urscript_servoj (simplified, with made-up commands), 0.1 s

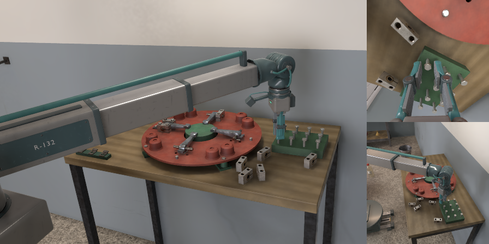R joints 36 92 228 204 0 -92 24, 774 -519 885, 0 0 -100, 86 50 0, 23. Torso joints 597. Camera -374 -805 1468, 80 44 -41, 44 -89 -9
servoj([0.6219, 1.5989, 0.228, 0.204, 0.0008, -1.6016, 0.4223])
rq_move(195)
set_torso([0.597])

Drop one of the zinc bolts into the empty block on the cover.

rq_move(255)
